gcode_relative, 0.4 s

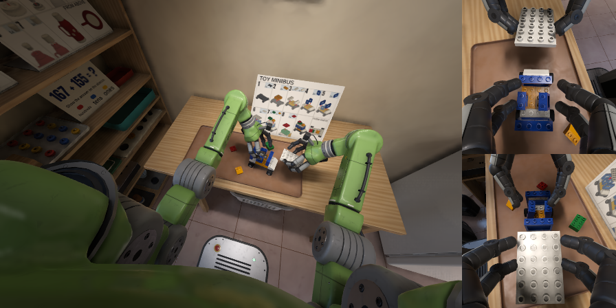R 519 -123 138, 13 63 -76, 98 -21 0, 56, tips 18 -37 136, 18 36 136, -18 37 136, -18 -37 136. L 535 -17 128, -12 -56 -82, -98 21 0, 50, tips 18 33 147, 18 -33 147, -18 -41 148, -18 33 146. Base. Head 15 56. Camera 102 18 696, 54 15 -83, 26 -96 0

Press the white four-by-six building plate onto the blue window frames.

T1 G91 G1 X0.3 Y-0.1 Z-0.2
T2 G91 G1 X25.8 Y-5.2 Z-1.4
T2 M100 (middle) 0.0 5.9 -0.5
